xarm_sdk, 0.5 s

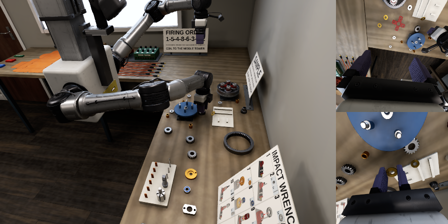R 561 84 87, 0 0 -100, 34 94 1, 25. L 525 334 369, 0 0 -100, 0 -100 0, 94. Base. Camera 623 -770 727, -22 76 -61, 97 22 -8
right.set_servo_cartesian([561.3, 84.0, 86.6, 179.7, 0.1, 159.9])
right.set_gripper_position(231)
left.set_servo_cartesian([524.6, 333.5, 368.9, 180.0, 0.0, 0.1])
left.set_gripper_position(850)
base.move(0.0, 0.0, 0.0)

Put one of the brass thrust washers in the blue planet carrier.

right.set_servo_cartesian([502.1, 129.8, 107.8, 179.8, 0.1, 160.5])
right.set_gripper_position(149)
left.set_servo_cartesian([524.5, 333.5, 368.9, 180.0, 0.0, 0.1])
base.move(-0.1, 0.0, 0.0)
